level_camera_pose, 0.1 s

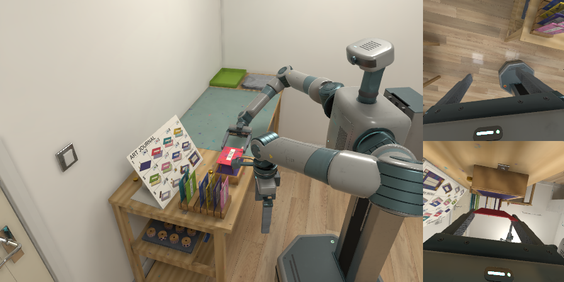R 79 897 1295, -32 20 -93, 95 2 -32, 107. L 132 724 678, 0 100 0, -1 0 100, 128. Base. Camera 1013, -2 55 84, 100 4 0
R520724574468520407595502468107 L533681419500600500499500600128 B500500500

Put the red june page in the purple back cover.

R520726574467519408594500466095
